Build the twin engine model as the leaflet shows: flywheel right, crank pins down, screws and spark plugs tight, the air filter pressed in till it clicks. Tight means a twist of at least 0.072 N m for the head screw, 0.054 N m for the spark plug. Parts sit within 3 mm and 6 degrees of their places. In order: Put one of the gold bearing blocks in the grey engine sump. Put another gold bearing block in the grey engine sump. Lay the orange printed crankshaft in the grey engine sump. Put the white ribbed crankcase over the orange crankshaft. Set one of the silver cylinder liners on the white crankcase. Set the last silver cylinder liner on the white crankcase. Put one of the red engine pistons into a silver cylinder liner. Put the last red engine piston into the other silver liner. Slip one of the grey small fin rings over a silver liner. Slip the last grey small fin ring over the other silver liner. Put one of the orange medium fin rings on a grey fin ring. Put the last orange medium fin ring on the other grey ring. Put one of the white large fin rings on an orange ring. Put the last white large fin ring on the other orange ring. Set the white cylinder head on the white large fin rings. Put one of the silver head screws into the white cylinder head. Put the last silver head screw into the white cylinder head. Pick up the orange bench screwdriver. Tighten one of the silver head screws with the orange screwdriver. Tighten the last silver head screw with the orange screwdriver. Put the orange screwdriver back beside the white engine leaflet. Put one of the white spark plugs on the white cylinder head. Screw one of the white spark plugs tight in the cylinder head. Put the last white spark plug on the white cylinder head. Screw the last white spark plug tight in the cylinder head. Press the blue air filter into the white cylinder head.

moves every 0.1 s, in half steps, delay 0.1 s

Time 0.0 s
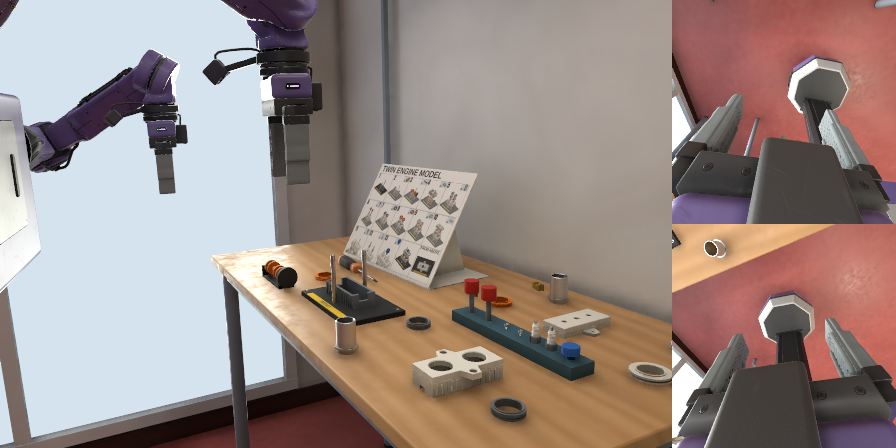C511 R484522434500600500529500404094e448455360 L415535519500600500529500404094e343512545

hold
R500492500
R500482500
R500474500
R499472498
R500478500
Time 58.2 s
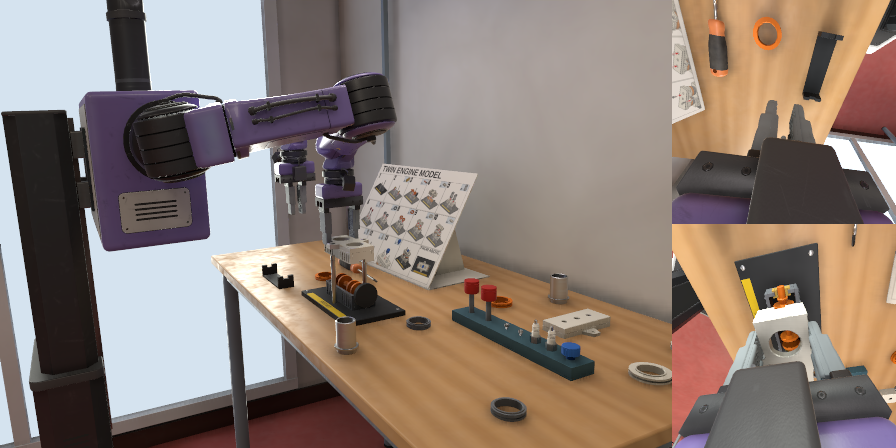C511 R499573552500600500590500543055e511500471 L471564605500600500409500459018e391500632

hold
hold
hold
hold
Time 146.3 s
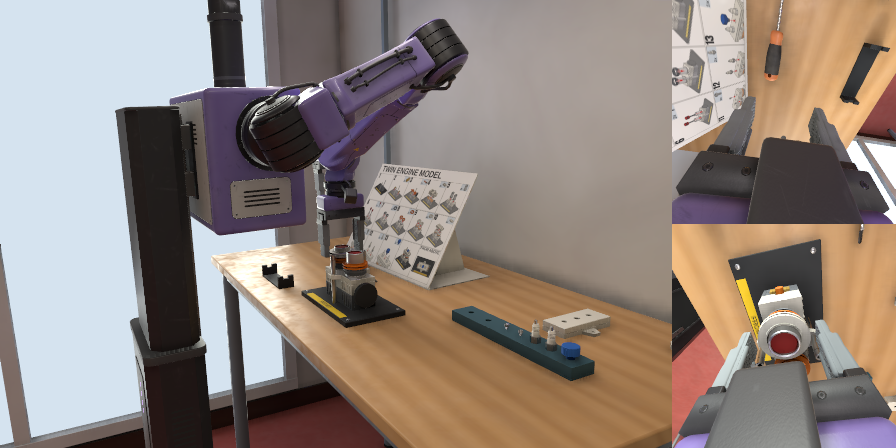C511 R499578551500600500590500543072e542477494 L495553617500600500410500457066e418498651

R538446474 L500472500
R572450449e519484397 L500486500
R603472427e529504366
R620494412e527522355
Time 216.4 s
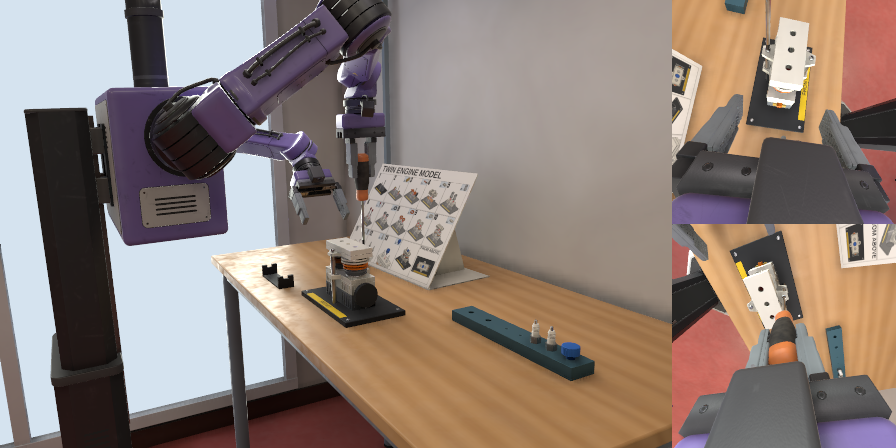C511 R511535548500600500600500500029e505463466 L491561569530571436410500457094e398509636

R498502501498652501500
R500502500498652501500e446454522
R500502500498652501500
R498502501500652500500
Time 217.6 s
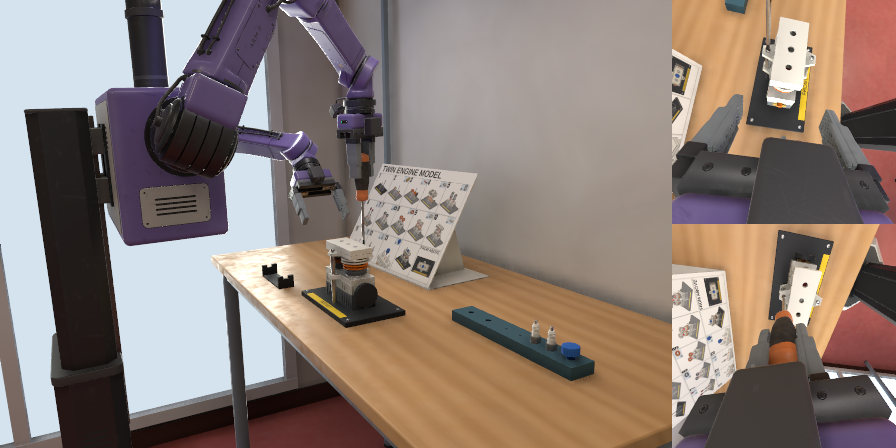C511 R512535548500600500420500440029e474445481 L491561569530571436410500457094e398509636

R500490500499434498500
R499494498500382500500e558510464
R501498497501358502500
R502500499501350502500
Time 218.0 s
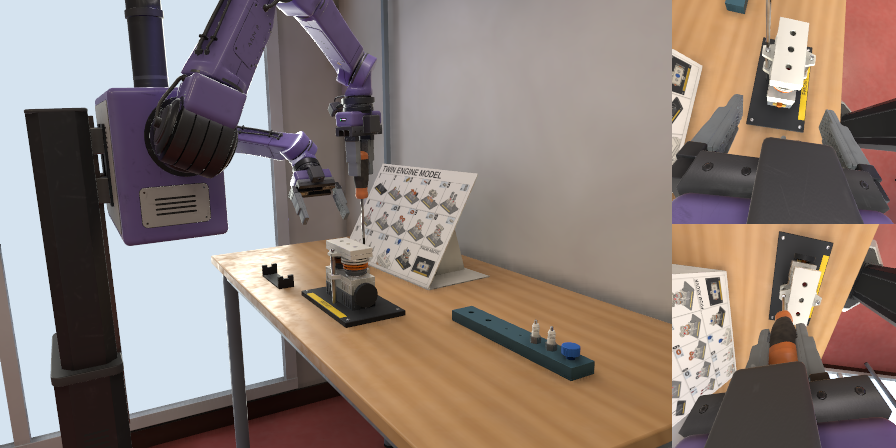C511 R511534548501600500447500415029e480446477 L491561569530571436410500457094e398509636

R502500499501350502500e575532462
R500500500500348500500
R498498501500348500500e572542468
R500498500500348500500
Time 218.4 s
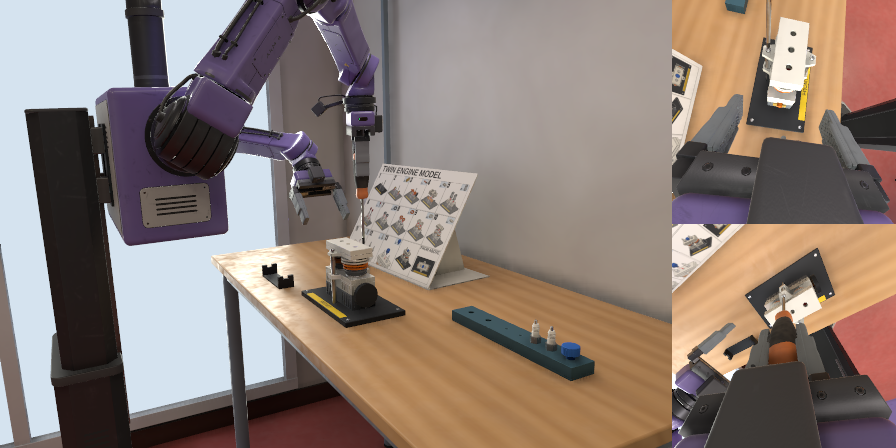C511 R511534548500600500542500409029e492452470 L491561569530571436410500457094e398509636

R500500500500350500500
R502500499500350500500e559552478
R500500500500348500500
R500500500500348500500
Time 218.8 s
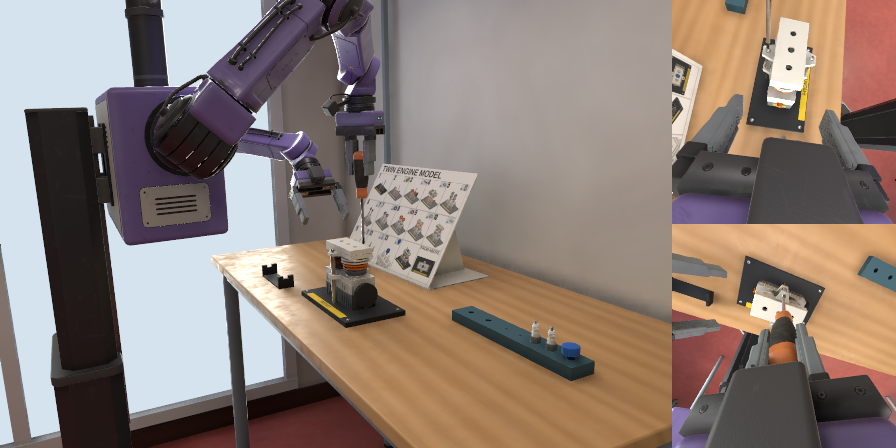C511 R511534548499600500594501465029e503460467 L491561569530571436410500457094e398509636

R500500500500348500500e548558487
R500500500500348500500
R500500500500348500500e542562492
R502500499500348500500
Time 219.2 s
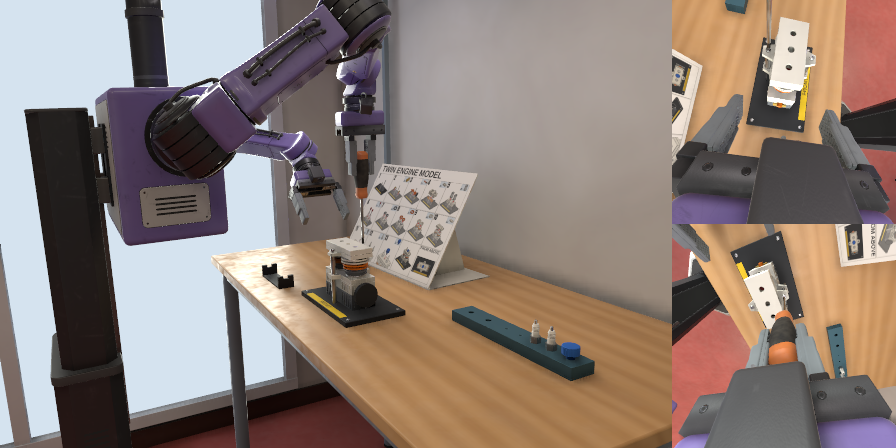C511 R511534548500600499586501551029e510470465 L491561569530571436410500457094e398509636

R499500498501348502500e534560494
R499500498500348500500
R499500498500348500500e528562500
R500500500500348500500
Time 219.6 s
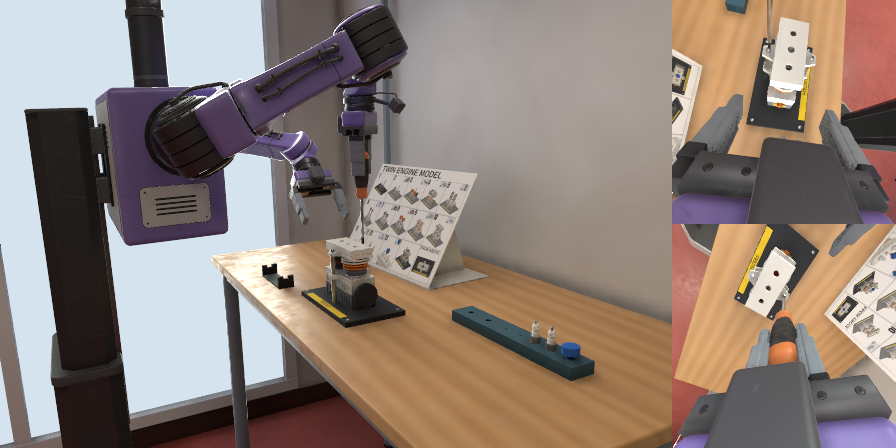C511 R511534548500600499514501599029e515480464 L491561569530571436410500457094e398509636

R500500500500350500500e522564506
R501500502500376500500
R500502500500422500500
R500504500
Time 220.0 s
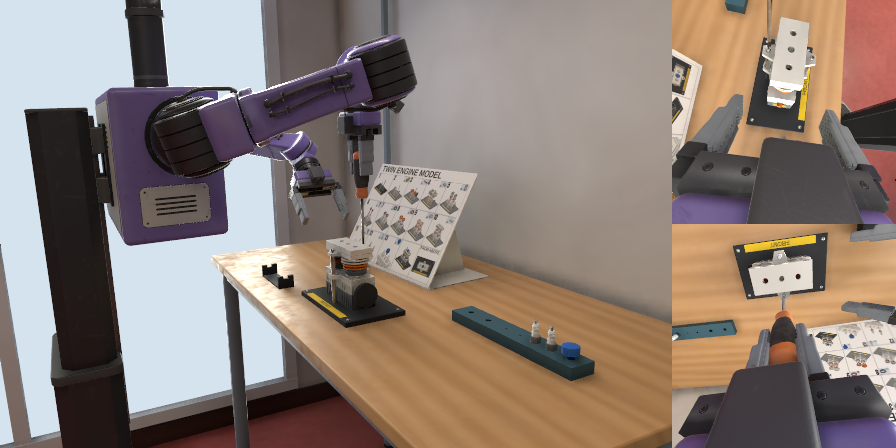C511 R512534548500600499435501576029e518488465 L491561569530571436410500457094e398509636

R499508498
hold
R500504500
hold
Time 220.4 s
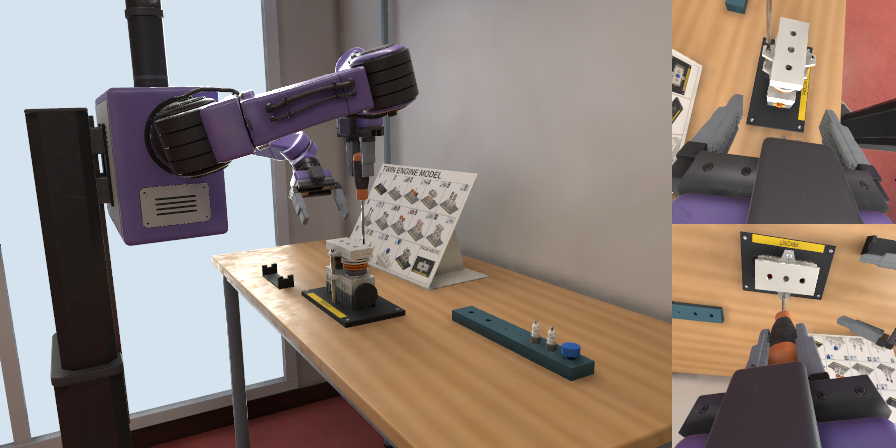C511 R511535548501600500431501573029e519489465 L491561569530571436410500457094e398509636

hold
R499500498500550500500
R499500498500598500500e489462497
R499498498500638500500
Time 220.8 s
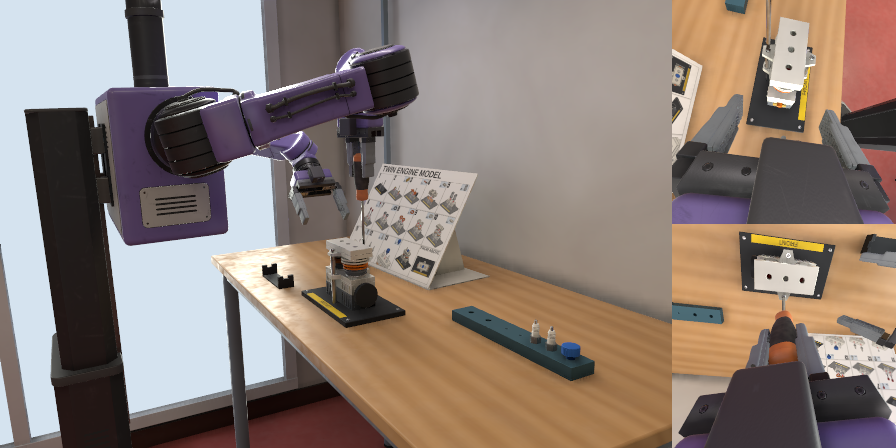C511 R512535548500600500450500586029e518487465 L491561569530571436410499457094e398509636

R499498498498648501500e480444498
R497498499498652501500
R498498501498652501500e473442502
R497498499498652501500
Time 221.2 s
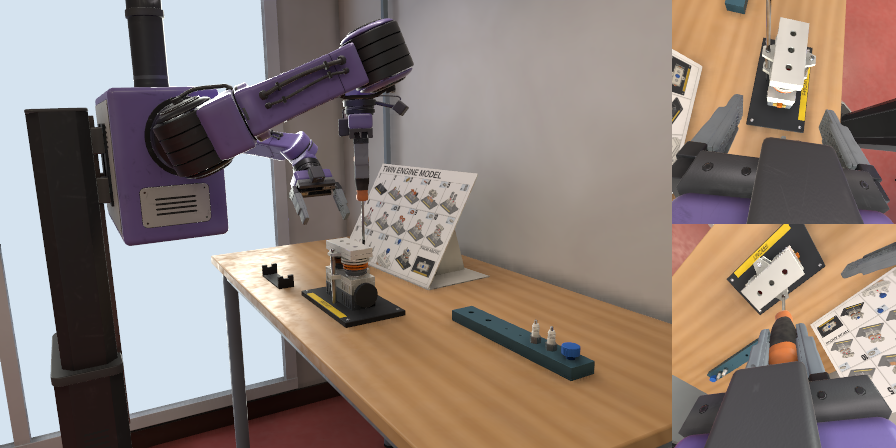C511 R512535548500600500534500594029e514477464 L491561569530571436410500457094e398509636

R497498499500652500500e468444505
R497500499500652500500
R498500501501652502500e463446508
R498500501501652502500
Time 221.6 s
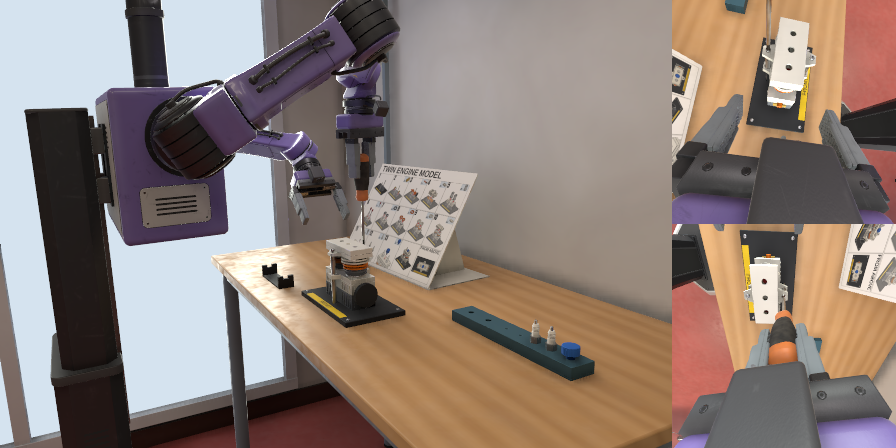C511 R511535548500600500590500543029e508467465 L491561569530571436410500457094e398509636

R498500501501652502500e457448513
R498500501501652502500
R498500501500652500500e448452518
R498500501500652500500
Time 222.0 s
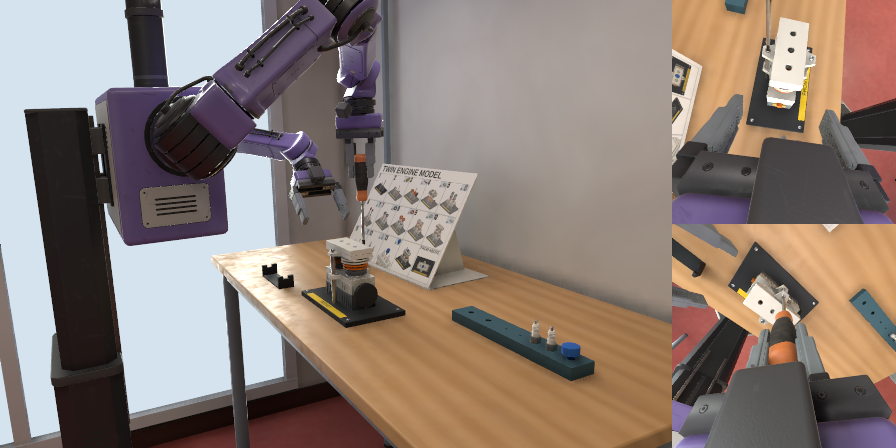C511 R511535548500600500590500457029e500458468 L491561569530571436410500457094e398509636

R498500501500652500500
R500500500501652502500e438458529
R500502500500652500500
R500502500500652500500e437468534
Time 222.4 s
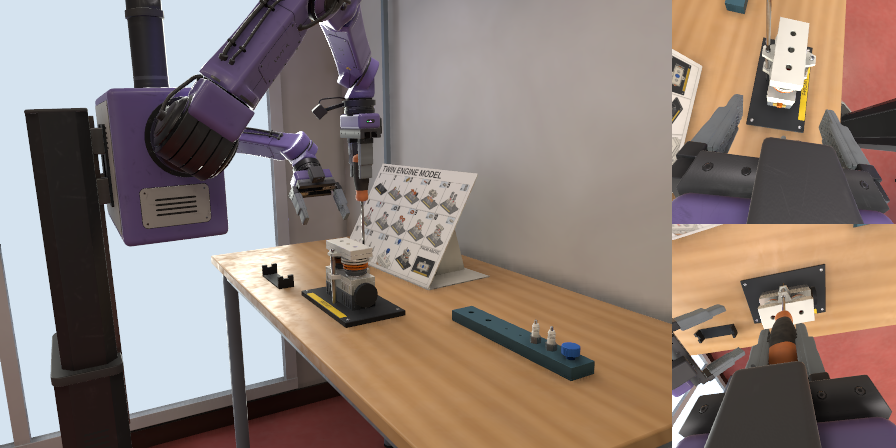C511 R511535548500600500523500403029e489450473 L491561569530571436410500457094e398509636

R500502500500652500500
R500502500500652500500
R500500500500644500500e433484541
R500496500499602498500
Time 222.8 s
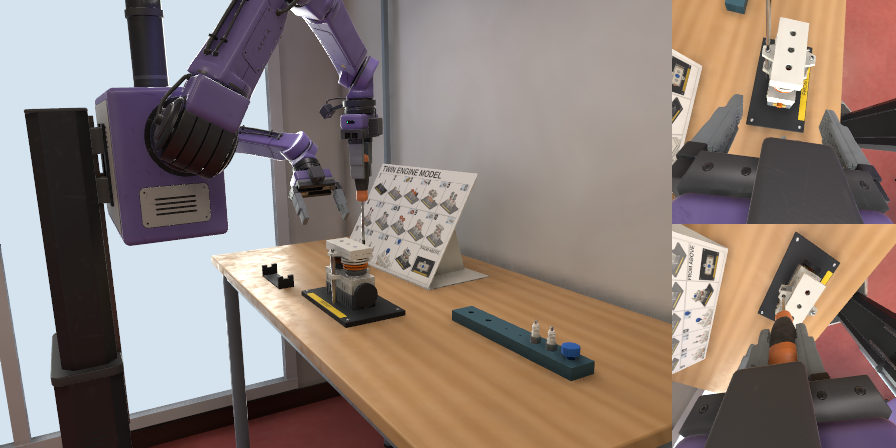C511 R512535548500600501431500428029e478446479 L491561569530571436410500457094e398509636

R500490500499546498500
R500490500499468498500
R499492498500406500500
R499498498500366500500e566516462
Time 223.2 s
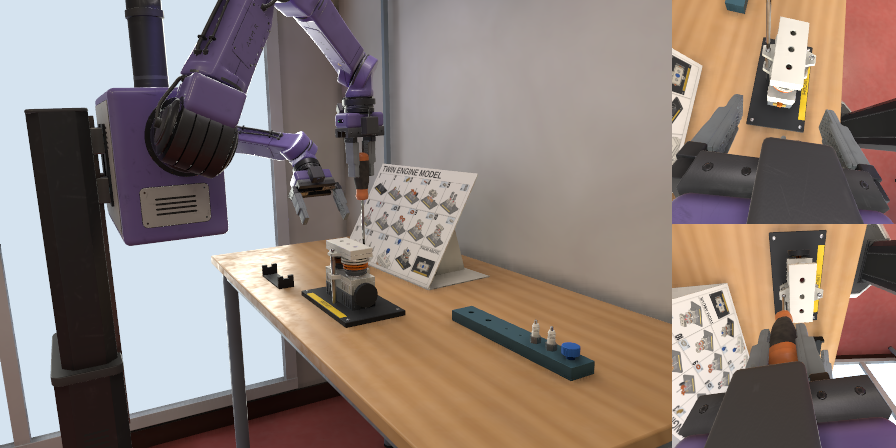C511 R511534548501600500424501435029e477446479 L491561569530571436410500457094e398509636

R502500499500352500500
R503500501500350500500
R500498500500350500500e574536464
R500498500500350500500
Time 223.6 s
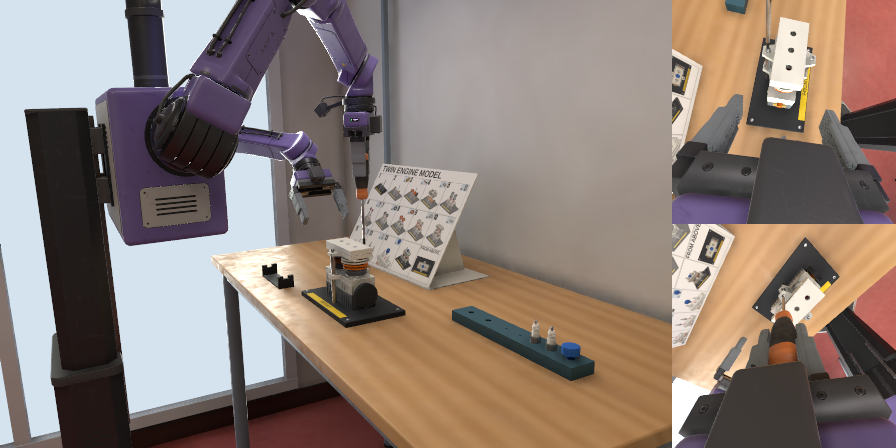C511 R512534548500600500499500400029e489450472 L491561569530571436410500457094e398509636

R500498500501348502500
R502500499501348502500e564548475
R500500500500348500500
R500500500500348500500e556554482
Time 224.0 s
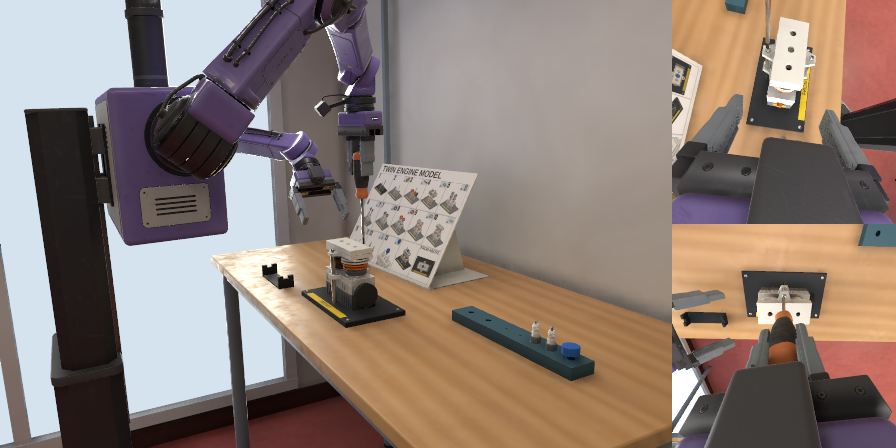C511 R511534548499600500584501445029e500457467 L491561569530571436410500457094e398509636

R500500500500348500500
R500500500500348500500e549560486
R499500498500348500500
R499500498500348500500e542560492
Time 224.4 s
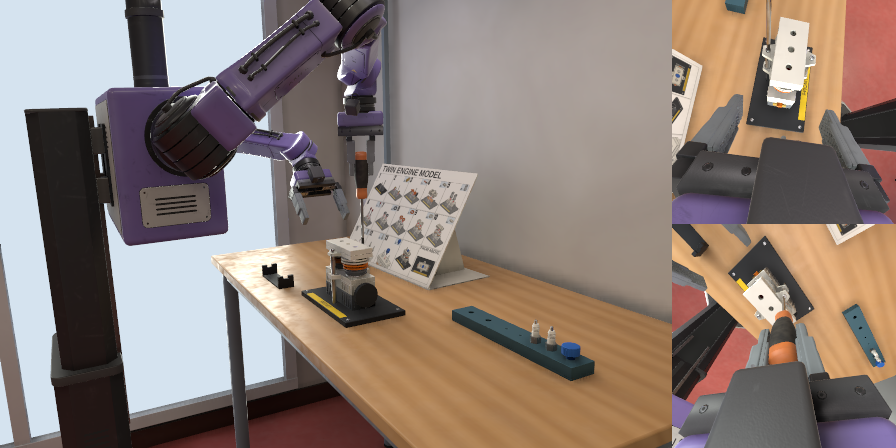C511 R511534548499600500595501531029e508467465 L491561569530571436410500457094e398509636

R499500498500348500500
R500500500500350500500e535560496
R500500500500350500500
R500500500500348500500e528562500
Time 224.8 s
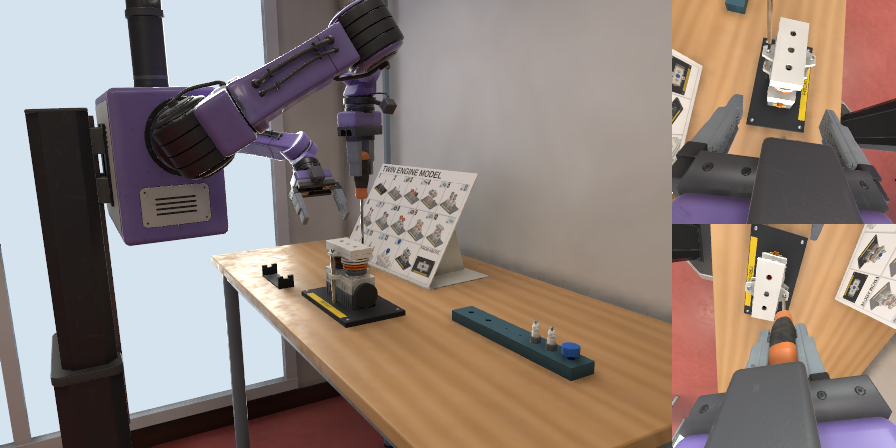C511 R511534548500600499536501593029e514477464 L491561569530571436410500457094e398509636

R500500500501348502500
R500500500501348502500
R500500500500356500500e518558503
R500500500502398499500
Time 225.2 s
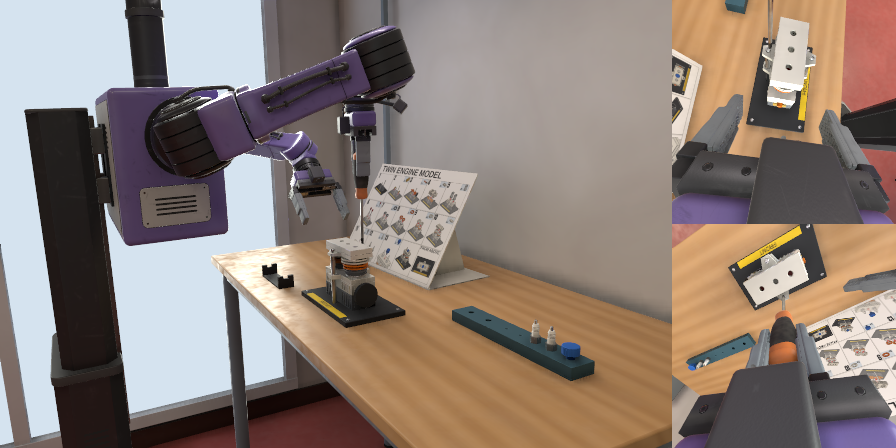C511 R511534548500600499451501587029e518486465 L491561569530571436410500457094e398509636

R500502500500446500500
R500506500500482500500
R499508498
hold
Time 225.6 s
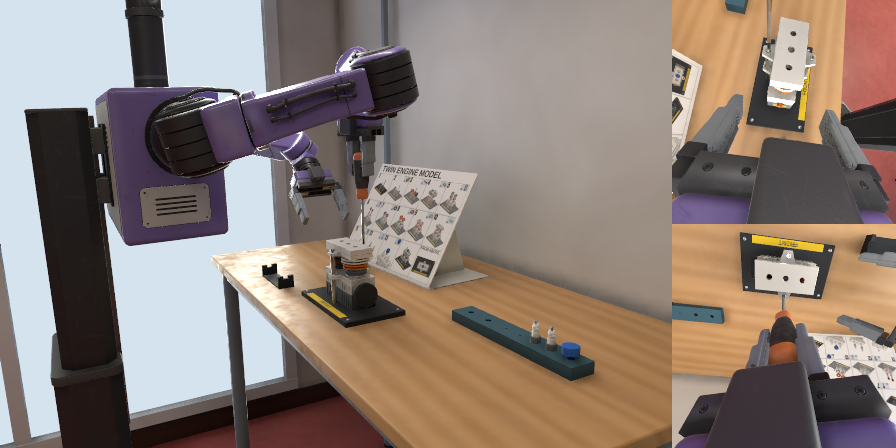C511 R512534548500600499431501573029e519490465 L491561569530571436410500457094e398509636

hold
hold
R500502500498550501500
R500502500498598501500e489462497
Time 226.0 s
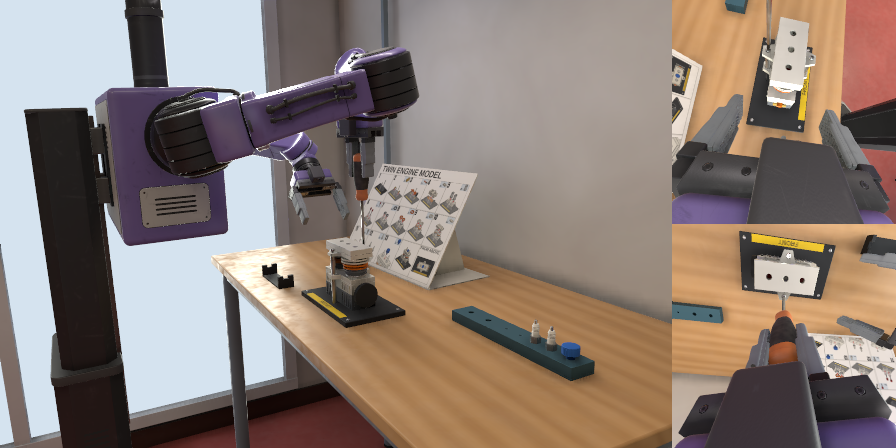C511 R511535548501600500435500576029e519489465 L491561569530571436410500457094e398509636

R499502498498638501500
R499500498498648501500e481444495
R499500498498652501500
R497502499499652503500e475444501
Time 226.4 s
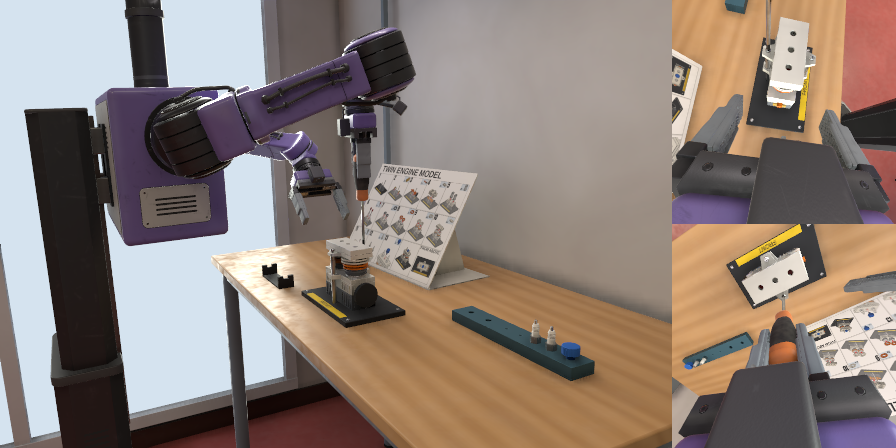C511 R512535548500600500512500599029e516480464 L491561569530571436410500457094e398509636

R498502501498652501500
R497502499498652501500e470444504
R498502501499652503500
R498502501501652502500e465446507
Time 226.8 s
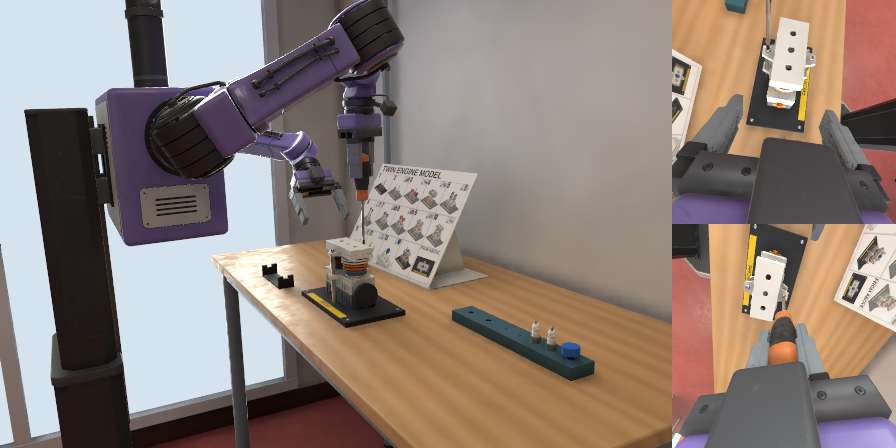C511 R512535548500600500585500553029e510470465 L491561569530571436410500457094e398509636

R498502501501652502500
R498502501500652500500e456448512
R498500501500652500500
R498500501500652500500e450450517
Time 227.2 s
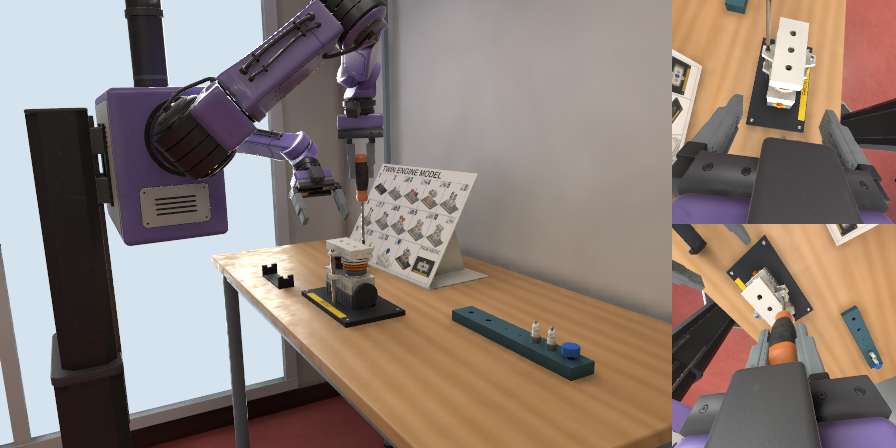C511 R511535548500600500594500467029e503460467 L491561569530571436410500457094e398509636

R500500500501652502500
R500500500500652500500
R500500500500652500500e438458529
R498500501500652500500
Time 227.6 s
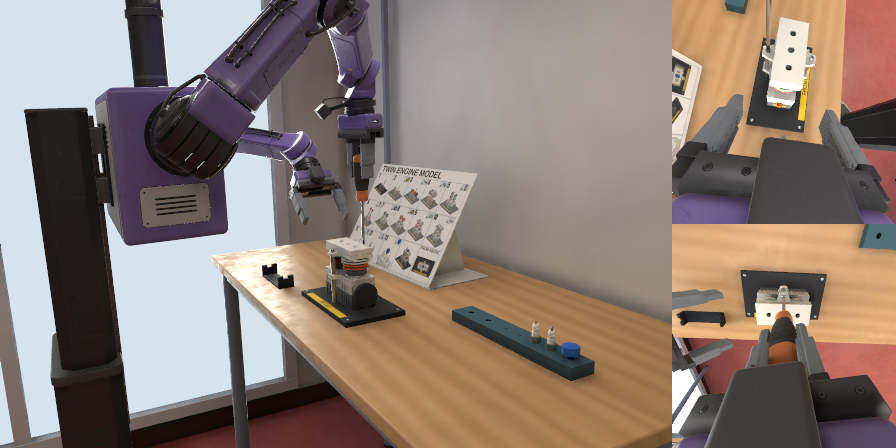C511 R511535548499600500534500406029e493452471 L491561569530571436410500457094e398509636

R498500501500652500500
R500502500500652500500e430470538
R500502500500652500500
R500500500499644498500
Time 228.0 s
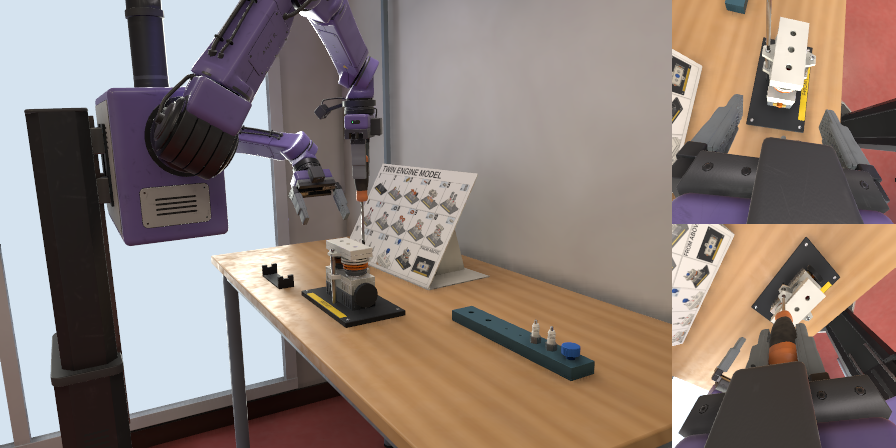C511 R511535548500600501448500415029e481447477 L491561569530571436410500457094e398509636

R500496500499602498500e451488528
R500490500499546498500
R500490500499468498500
R502492499500406500500
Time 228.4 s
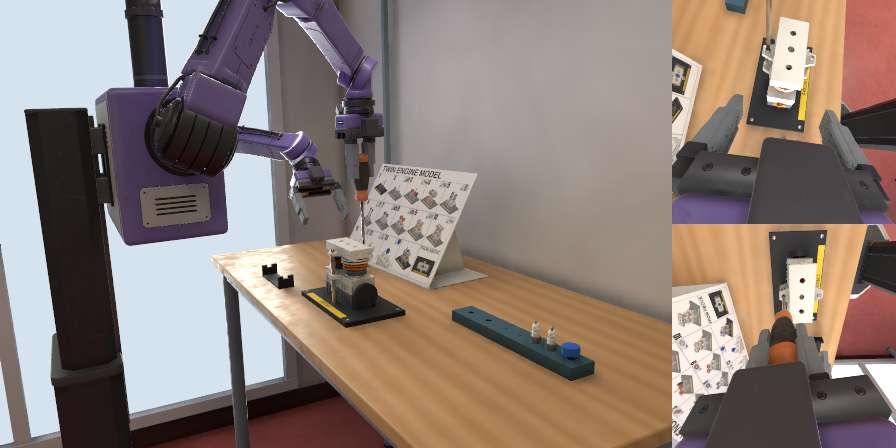C511 R511535548500600500417501444029e476445480 L491561569530571436410500457094e398509636

R501496497500366500500e566518462
R502498499501352502500
R500500500500350500500
R500500500500350500500e571536466
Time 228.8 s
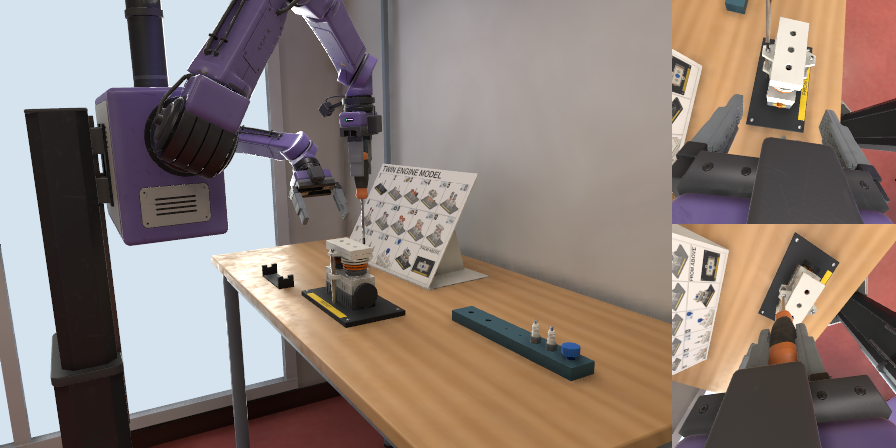C511 R511534548500600501477501403029e487449473 L491561569530571436410500457094e398509636

R500500500500350500500
R500498500500348500500
R502498499500348500500e564550475
R502500499500348500500
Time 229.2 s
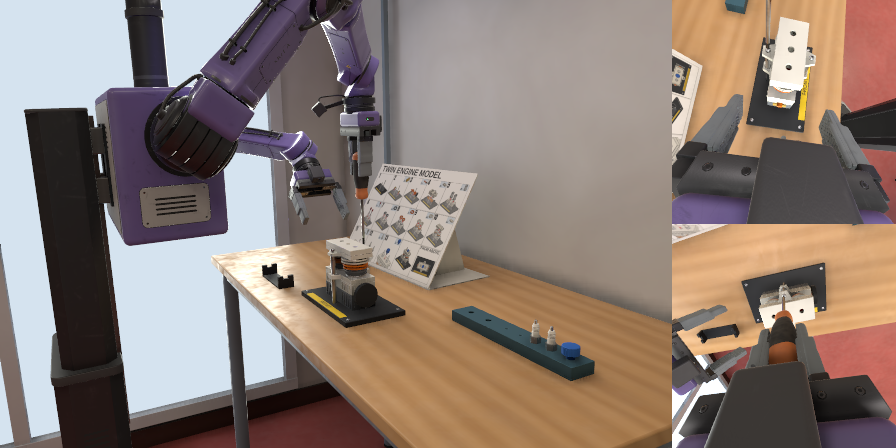C511 R511534548500600500570501428029e498456468 L491561569530571436410500457094e398509636

R502500499500348500500e558556481
R500500500500348500500
R500500500500348500500e549558488
R500500500500350500500
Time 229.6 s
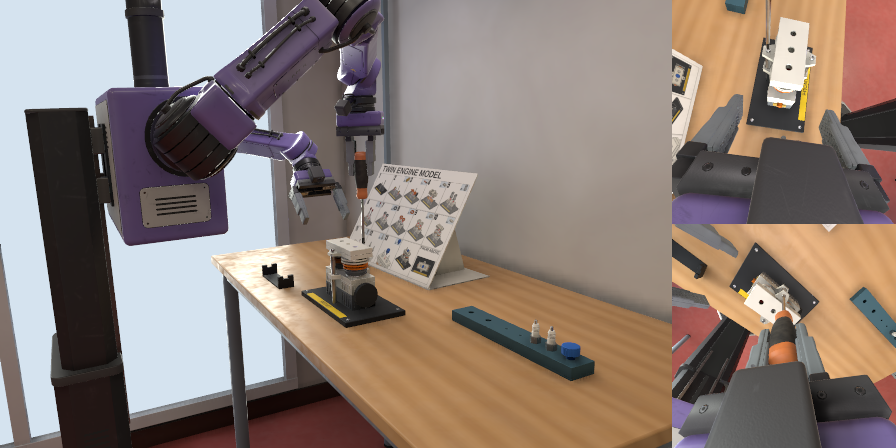C511 R512534548499600500600501498029e507465465 L491561569530571436410500457094e398509636

R500500500500350500500e540560493
R499500498500348500500
R499500498500348500500e533562497
R499500498500348500500
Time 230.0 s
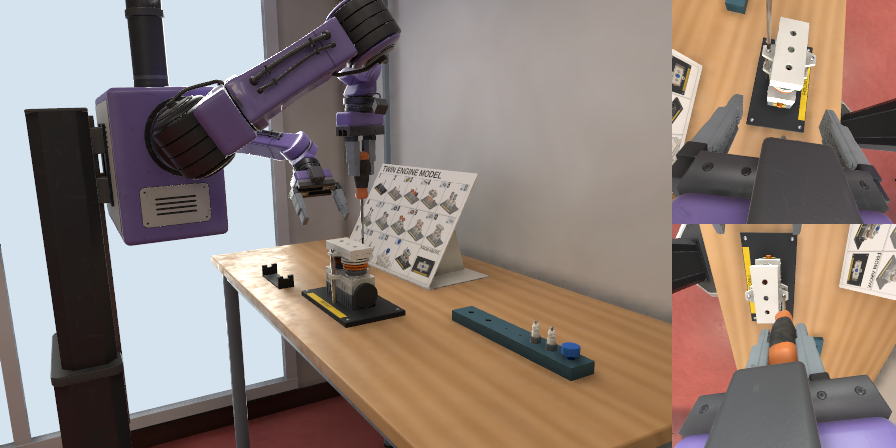C511 R511534548499600499556501583029e513475464 L491561569530571436410500457094e398509636

R500500500500348500500e528562500
R500500500500348500500
R500500500500348500500e522562506
R500500500500356500500
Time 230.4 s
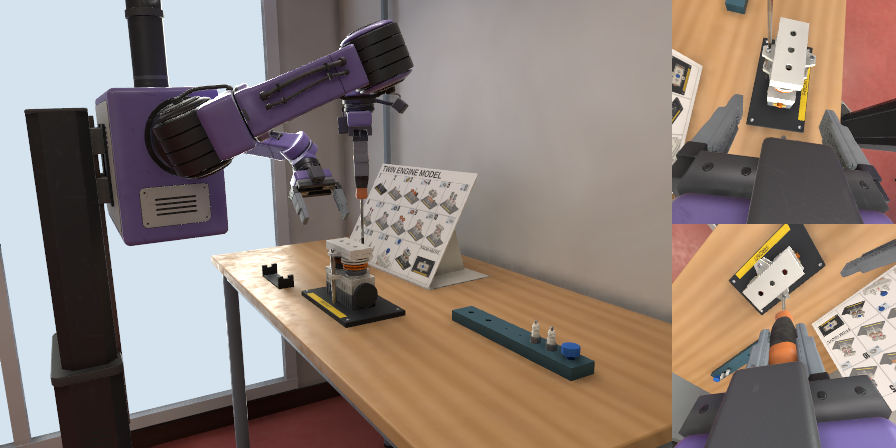C511 R511534548500600499481501598029e517485465 L491561569530571436410500457094e398509636

R500502500500398500500
R500502500500446500500
R500504500
R500508500
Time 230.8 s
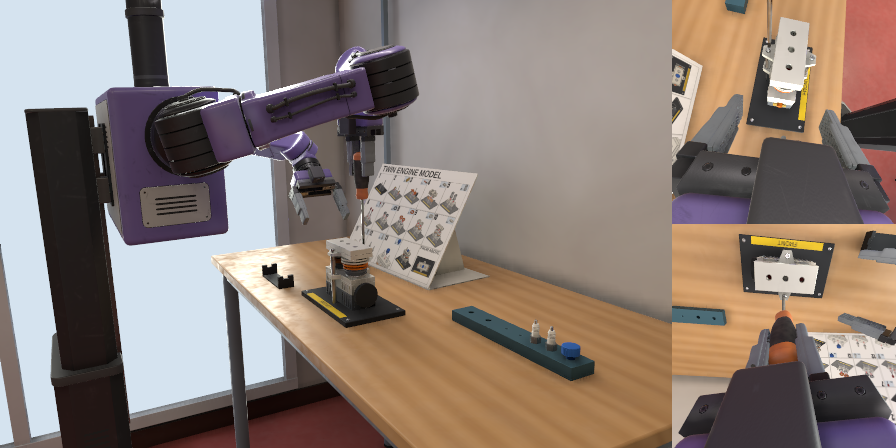C511 R512534548501600499432501573029e519490465 L491561569530571436410500457094e398509636

hold
R499504498500500500500
hold
hold
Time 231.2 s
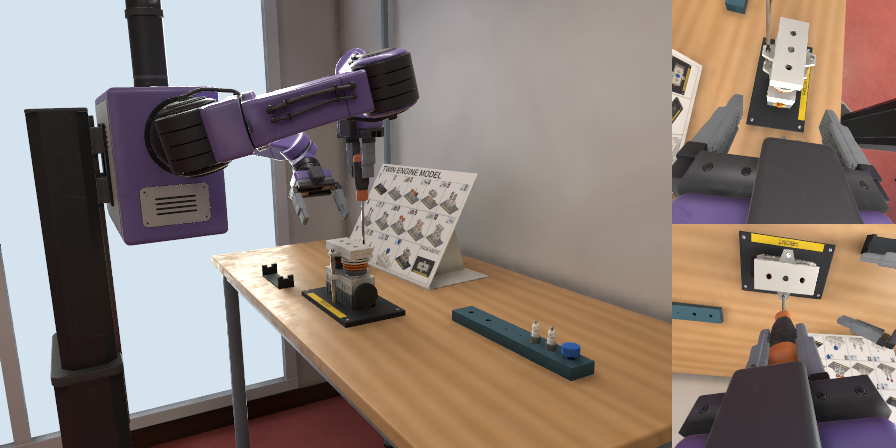C511 R512535548501600500432500573029e519490465 L491561569530571436410500457094e398509636

hold
R499502498498548501500e496484500
R499500498498598501500
R499500498498638501500e485448497
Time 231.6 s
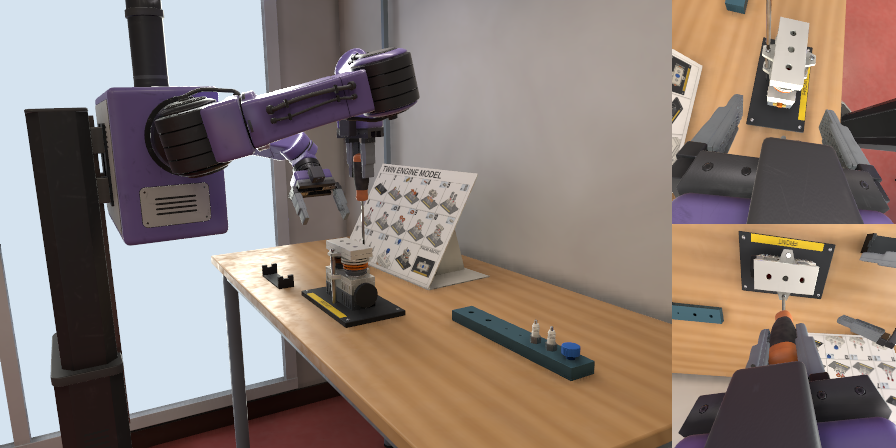C511 R512535548501600500441500581029e518488465 L491561569530571436410500457094e398509636

R499500498498650501500
R497500499498652501500e478444499
R497500499499652503500
R498500501499652503500
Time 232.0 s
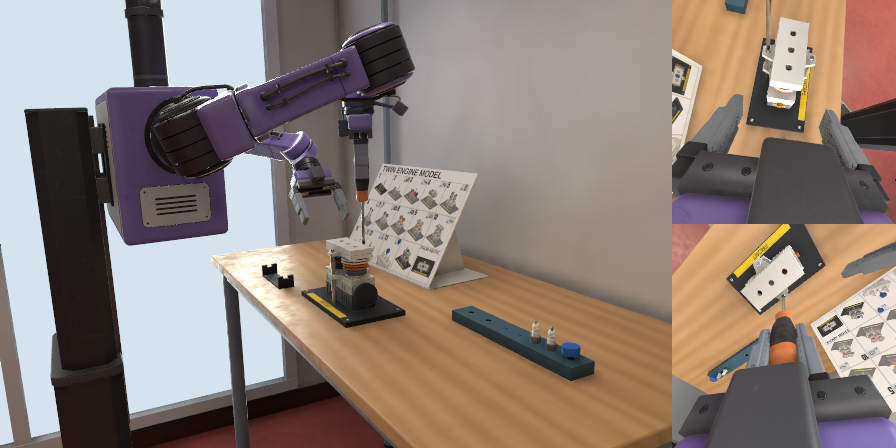C511 R512535548501600500524500597029e515478464 L491561569530571436410500457094e398509636

R498500501499652503500e470442504
R498500501499652503500
R498500501501652502500e466448506
R498500501500652500500
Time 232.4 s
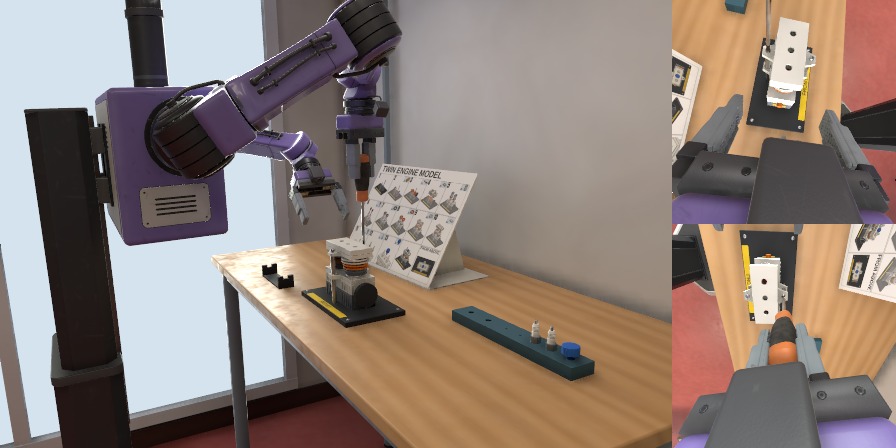C511 R512535548500600500595500532029e509468465 L491561569530571436410500457094e398509636

R498500501500652500500e458448511
R498500501500652500500
R500500500501648502500
R500500500500490500500e503504498
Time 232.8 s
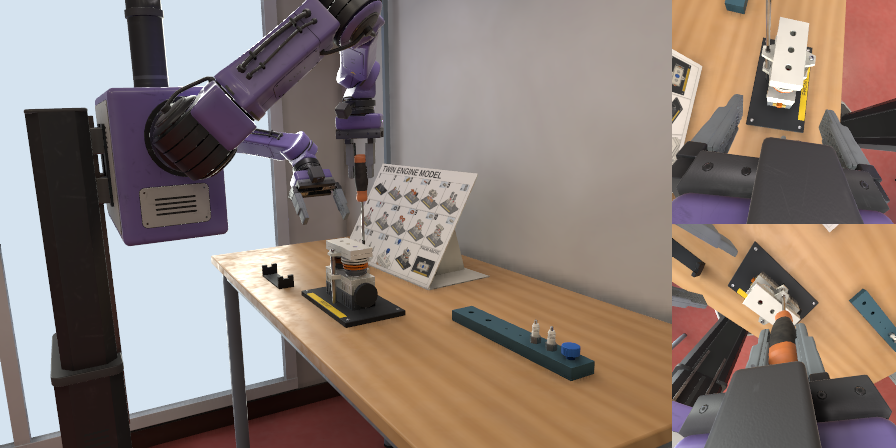C511 R511535548500600500585500448029e501459467 L491561569530571436410500457094e398509636

hold
hold
hold
hold
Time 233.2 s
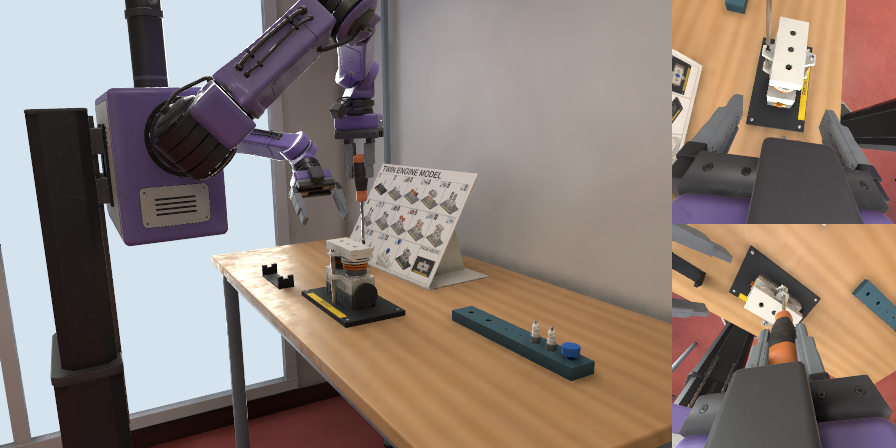C511 R511535548500600499595500470029e504462467 L491561569530571436410499457094e398509636

R500502500502536499500
R498502501502566499500
R501502502500566500500
hold
